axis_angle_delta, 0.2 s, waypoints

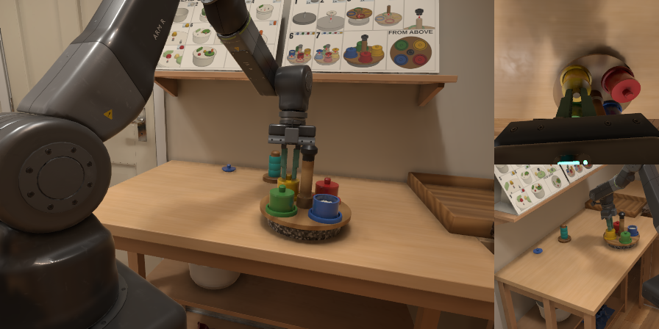R 576 -28 967, -12 -7 -99, 50 -87 0, 14. Base. Camera -36 -376 1168, 76 60 -25, 62 -78 3

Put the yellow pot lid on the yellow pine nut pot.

position: 0.0 0.0 -0.1; gripper: 2.9
base: 0.0 0.0 0.0
